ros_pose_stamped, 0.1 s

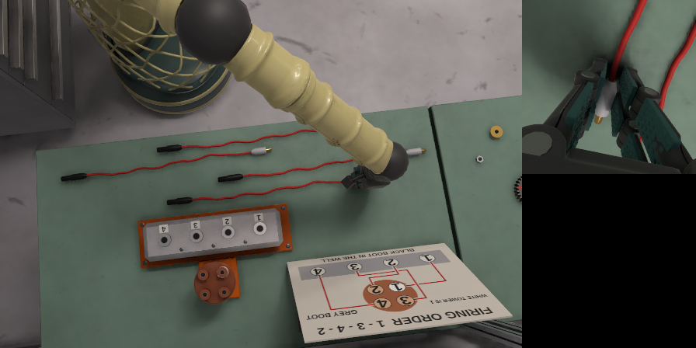R 935 -344 21, -1 0 -100, -56 83 0, 17. Camera 779 -643 1175, -8 16 -98, 89 45 0
pose: {position: {x: 0.9351, y: -0.3445, z: 0.0209}, orientation: {x: 0.291, y: -0.957, z: 0.001, w: 0.003}}
gripper: {position: 0.0168}

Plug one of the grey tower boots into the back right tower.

pose: {position: {x: 0.9352, y: -0.3448, z: 0.0210}, orientation: {x: 0.291, y: -0.957, z: 0.002, w: 0.003}}
gripper: {position: 0.0001}
